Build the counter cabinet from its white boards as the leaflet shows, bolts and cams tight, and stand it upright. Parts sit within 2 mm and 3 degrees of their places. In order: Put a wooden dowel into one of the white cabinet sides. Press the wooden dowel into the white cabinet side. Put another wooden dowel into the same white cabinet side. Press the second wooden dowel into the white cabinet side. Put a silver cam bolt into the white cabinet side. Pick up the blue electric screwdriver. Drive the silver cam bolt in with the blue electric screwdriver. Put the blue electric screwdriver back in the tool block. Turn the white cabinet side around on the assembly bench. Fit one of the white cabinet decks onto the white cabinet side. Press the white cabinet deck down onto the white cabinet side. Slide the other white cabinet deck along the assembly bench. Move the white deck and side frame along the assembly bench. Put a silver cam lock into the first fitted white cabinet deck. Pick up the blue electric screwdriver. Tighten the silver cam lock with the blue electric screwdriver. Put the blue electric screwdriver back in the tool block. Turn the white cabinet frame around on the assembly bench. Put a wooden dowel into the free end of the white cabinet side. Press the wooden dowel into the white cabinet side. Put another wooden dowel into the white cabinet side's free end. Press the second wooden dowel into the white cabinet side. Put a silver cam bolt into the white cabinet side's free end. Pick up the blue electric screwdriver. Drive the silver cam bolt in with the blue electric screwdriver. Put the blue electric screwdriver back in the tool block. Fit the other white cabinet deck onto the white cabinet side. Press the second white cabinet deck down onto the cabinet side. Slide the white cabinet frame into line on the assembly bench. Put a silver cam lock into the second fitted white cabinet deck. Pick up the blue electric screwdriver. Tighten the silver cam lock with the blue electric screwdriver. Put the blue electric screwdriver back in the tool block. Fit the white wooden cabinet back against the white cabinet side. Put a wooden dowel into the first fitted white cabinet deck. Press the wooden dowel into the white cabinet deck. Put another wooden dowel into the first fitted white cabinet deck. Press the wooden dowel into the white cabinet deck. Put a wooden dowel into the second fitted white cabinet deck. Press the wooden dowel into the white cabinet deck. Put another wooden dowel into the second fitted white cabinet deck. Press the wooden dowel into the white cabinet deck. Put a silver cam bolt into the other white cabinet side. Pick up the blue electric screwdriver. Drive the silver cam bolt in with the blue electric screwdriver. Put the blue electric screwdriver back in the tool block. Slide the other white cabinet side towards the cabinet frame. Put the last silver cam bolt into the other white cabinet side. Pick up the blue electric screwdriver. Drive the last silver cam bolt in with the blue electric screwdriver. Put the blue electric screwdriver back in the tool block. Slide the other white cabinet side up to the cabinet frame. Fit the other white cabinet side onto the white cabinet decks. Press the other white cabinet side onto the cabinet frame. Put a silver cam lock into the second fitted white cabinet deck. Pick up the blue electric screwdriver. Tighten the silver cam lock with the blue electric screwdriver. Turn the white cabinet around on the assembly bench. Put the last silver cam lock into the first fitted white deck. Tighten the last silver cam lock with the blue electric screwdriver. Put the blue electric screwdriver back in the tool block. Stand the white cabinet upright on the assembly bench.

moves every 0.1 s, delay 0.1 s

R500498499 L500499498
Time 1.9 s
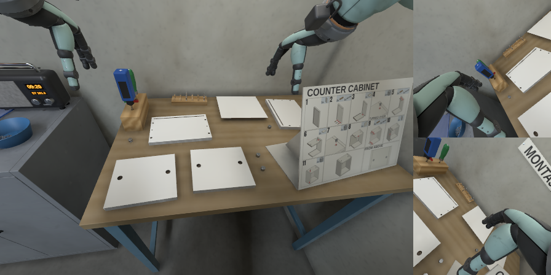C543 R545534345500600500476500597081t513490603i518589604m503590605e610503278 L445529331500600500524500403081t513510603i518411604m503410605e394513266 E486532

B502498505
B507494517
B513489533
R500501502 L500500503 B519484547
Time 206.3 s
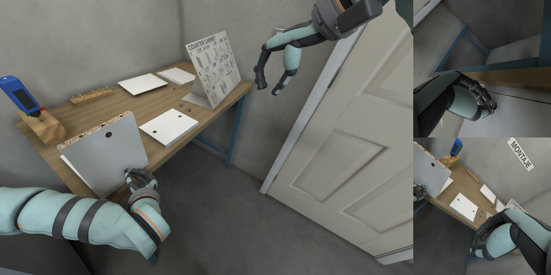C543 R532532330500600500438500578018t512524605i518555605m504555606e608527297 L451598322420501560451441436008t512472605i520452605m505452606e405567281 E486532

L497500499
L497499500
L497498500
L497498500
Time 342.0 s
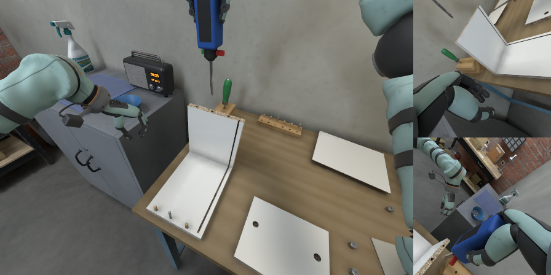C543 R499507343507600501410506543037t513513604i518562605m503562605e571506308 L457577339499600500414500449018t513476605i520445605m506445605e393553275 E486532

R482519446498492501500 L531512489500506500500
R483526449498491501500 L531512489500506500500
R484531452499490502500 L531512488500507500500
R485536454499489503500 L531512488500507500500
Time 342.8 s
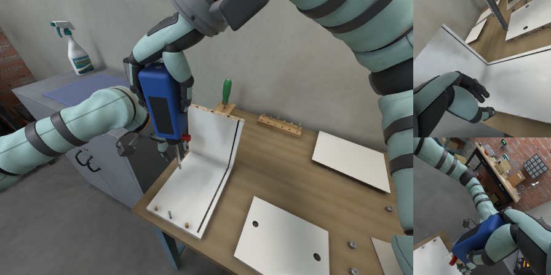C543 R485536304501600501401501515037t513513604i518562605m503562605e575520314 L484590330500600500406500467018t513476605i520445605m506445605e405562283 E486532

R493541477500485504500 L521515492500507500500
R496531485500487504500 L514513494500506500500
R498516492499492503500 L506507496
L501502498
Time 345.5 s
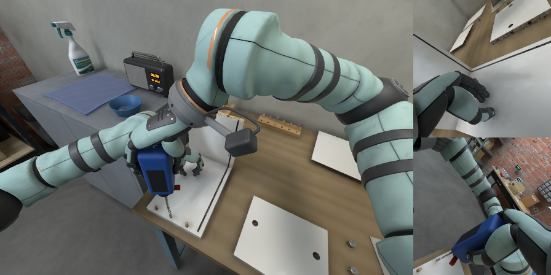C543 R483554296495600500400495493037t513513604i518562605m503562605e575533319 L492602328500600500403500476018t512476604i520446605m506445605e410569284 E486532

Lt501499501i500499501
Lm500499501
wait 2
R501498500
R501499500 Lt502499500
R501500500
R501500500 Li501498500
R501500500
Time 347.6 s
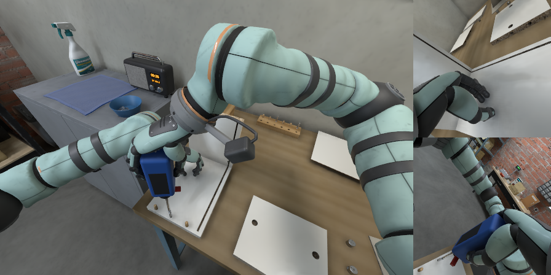C543 R483556296495600500400495493037t512513604i518562605m504563605e575535320 L492602329500600500403500477018t512476605i520445606m505445605e410569285 E486532

R501508501
Lt504499500m500501500
R500508502 Li500498500
R500508502
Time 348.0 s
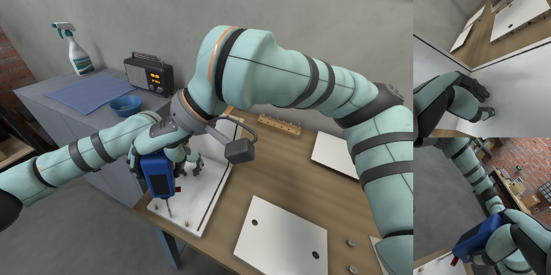C543 R483557296495600499400495493037t511513604i518562605m504563606e575535320 L492602329500600500403500477018t512476605i520445606m505445605e410569285 E486532

hold
R501508501 Lt504500500
hold
R500508502
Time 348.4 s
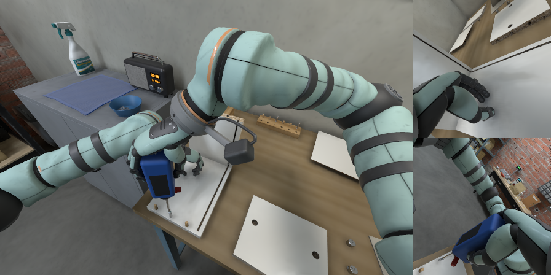C543 R483557296495600499400495493037t511514604i518562605m504563606e575536320 L492602329500600500403500477018t512476604i520445605m505446605e410569285 E486532

R500508502
Lt505499500
R501508502 Lm500499500
R501508502
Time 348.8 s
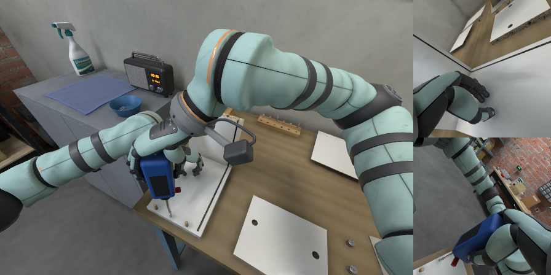C543 R483558296495600499400495492037t511514604i519562605m504563606e575536320 L492602329500600500403500477018t512476604i520445605m505446605e410569285 E486532

R500508502
R500508502
R501509502
hold
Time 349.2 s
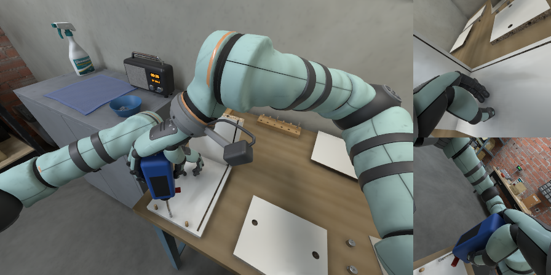C543 R483558296495600499400495492037t510514604i519562605m504564606e575536320 L492602329500600500403500477018t512476604i520445605m505445605e410569285 E486532

Lt506499501
R500509502
hold
Li500499501
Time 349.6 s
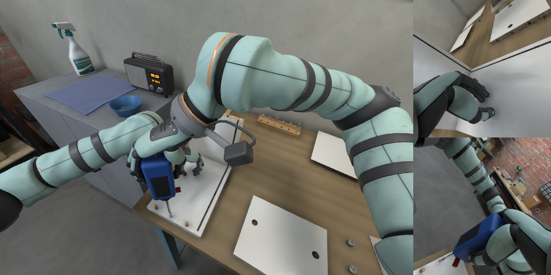C543 R483558296495600498400495492037t509514604i519562605m505564606e575536320 L492602329500600500403500477018t512476605i520445605m505445605e410569285 E486532

hold
hold
hold
hold
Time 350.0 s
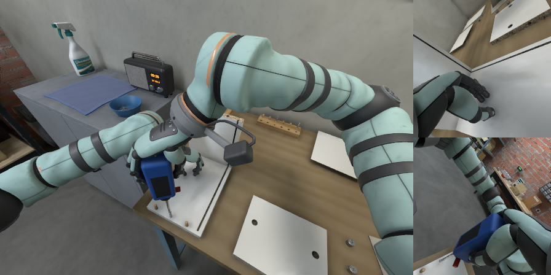C543 R483558296495600498401495491037t509514604i519562605m505564606e575537320 L492602329500600500403500477018t512476605i520446606m505445605e410569285 E486532

Lt507500500
hold
Li501498500
hold
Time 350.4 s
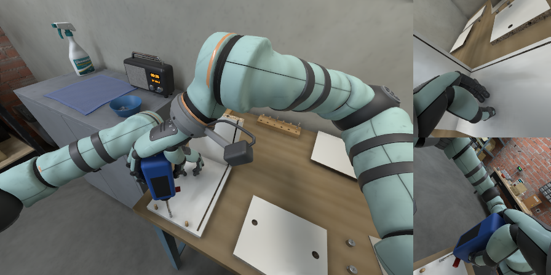C543 R483558296495600498401495491037t508514604i519562605m505564606e575537320 L492602329500600500403500477018t515476604i520446605m505445605e410569285 E486532

hold
Lt503500500
hold
Lt501500500
R501508503 L500508499t500500501
R501503503 L500503499t499500500i500498501m500501500
R500496503 L500496500
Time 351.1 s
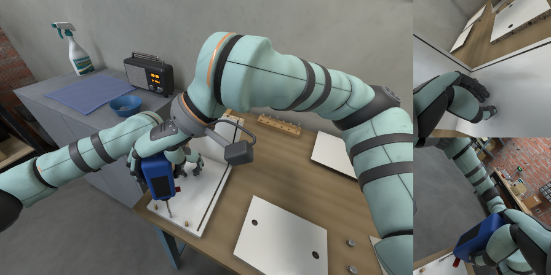C543 R483558296495600498400495492037t510514604i519562605m504564606e575536320 L492602328500600500403500477018t516475604i520445605m505445605e410569285 E486532

R500485501 L500486500t498501500
R501475499503502500500 L500476498501500499500t497501500
R503468499507506502500t500519496m500491497 L499471496501501496500i500501499m500499500
R505464504512510503500 L494469497502501492500t498500500
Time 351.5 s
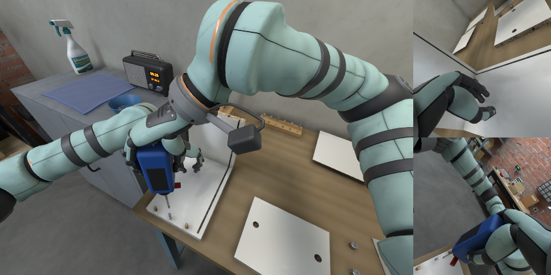C543 R484549295494600503400494496037t512514604i518562605m504563606e576528316 L492593327502600501403502477019t514476604i520444606m505446605e409564283 E486532

R508459516516513504500 L479468498501499486500
R512456528517514505500 L464467499499496482500
R514457536515514505500 L454468498497491485500
R516459539513513505500t499519496 L450470496496486490500
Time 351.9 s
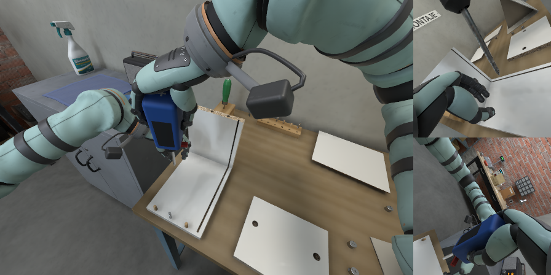C543 R488531308491596528402486514037t511514604i518562605m504563606e582517311 L479579327524597501407523470018t513476604i520445605m505445605e396565275 E486532

R518462542511511505500 L449472493495483495500
R519465544509510504500 L450472491494480499500
R520469547507510504500 L451472489493478501500
R520473549505509504500 L451471487493477503500
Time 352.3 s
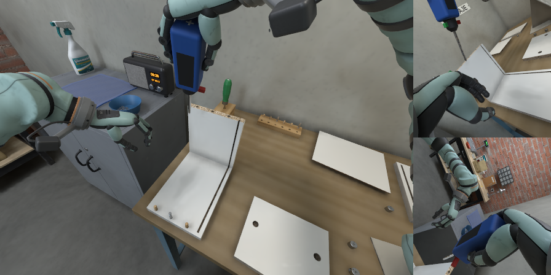C543 R496516328490590541406477527037t510514604i518562605m504564606e587515308 L457567324527596502421523443018t513476604i520445605m505445605e380555260 E486532

R519479552502508503500 L453471484494476505500
R520485554500507503500 L455471482494474506500
R520494556498506502500t499519496 L456470481495473507500
R519503556495505501500 L458470479495474507500
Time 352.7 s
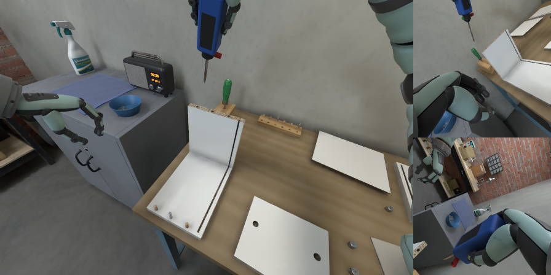C543 R505509352490590542411473537037t510514604i518562605m504564606e587518309 L437555317518598503448512415018t513476604i520445605m505445605e372539243 E486532

R517515555491504500500 L459470477495474508500
R515525552488502500500 L460469475496474509500
R512536546486501499500 L461469473497475509500
R510545539485500497500 L462469470497478508500
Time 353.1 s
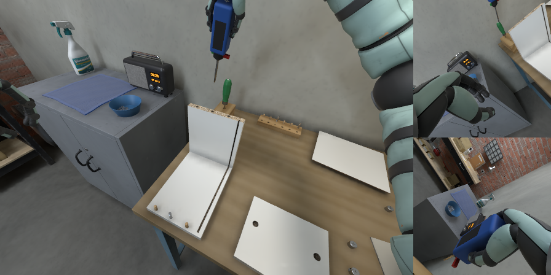C543 R511520374492596525412481544037t508514604i518562605m504564606e580524314 L418542306506600502484503401019t513476604i520445605m505445605e371526227 E486532

R506551530484499497500 L462471467498485506500
R503553522485498497500 L465475465498493503500
R501547514488498497500 L473487470
R501535506492499497500 L483499478
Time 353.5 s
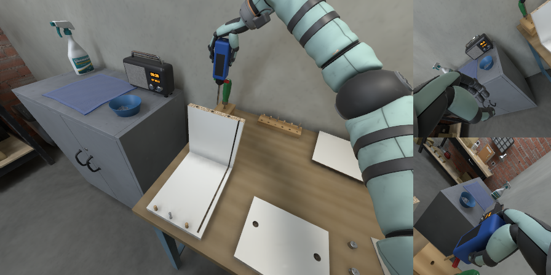C543 R513542384496600503411495544037t508514604i518562605m504564606e572531318 L403532293501600500498500400019t513476604i520445605m505445605e373522210 E486532

R501518501 L492503488500500501500
L499501495
R501498499
hold
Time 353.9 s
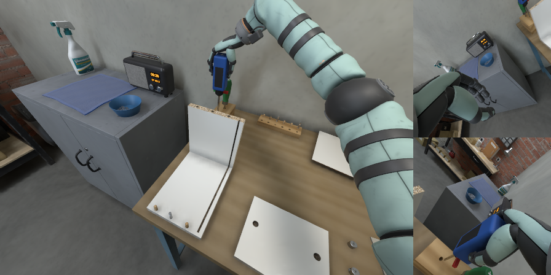C543 R513547385497600500410498545037t508514604i518562605m504564606e571533319 L401533290500600500498500400019t513476604i520445605m505445605e374521205 E486532

hold
Rt499519496i500488497
R501498497
L501499498
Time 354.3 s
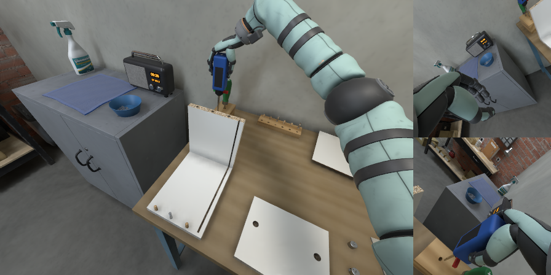C543 R513547384497600500410498545037t507514604i518562605m504564606e571533319 L401533290500600500498500400019t513476604i520445605m505445605e374521205 E486532

hold
hold
hold
R501499497498500502500
R502501496496500504500
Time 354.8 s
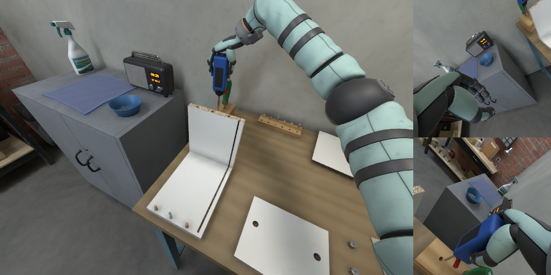C543 R513547384497600500410497544037t507514604i519562605m504564606e571534319 L401533290500600500498500400019t513476604i520445605m505445605e374521205 E486532

R502500497497500503500
hold
hold
R501498498
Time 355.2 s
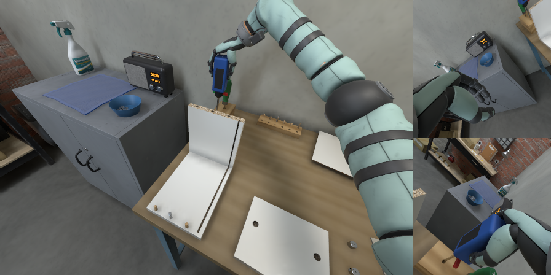C543 R514548384494600496411496545037t507514604i519562605m504564606e572535319 L401533290500600500498500400019t513476604i520445605m505445605e374521205 E486532

Rt502519496
R501499499
R502499499
R502500499
R501502498
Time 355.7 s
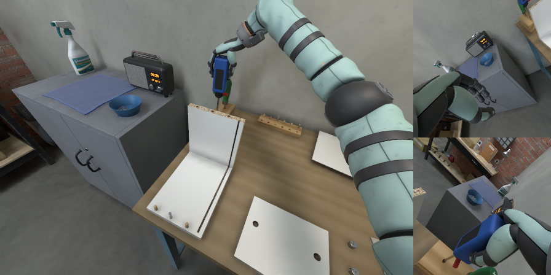C543 R514549384494600496411496545037t507514604i519562605m504564606e572535319 L401533290500600500498500400019t513476604i520445605m505445605e374521205 E486532

R500502498
R501502498
R501502498
R501501498
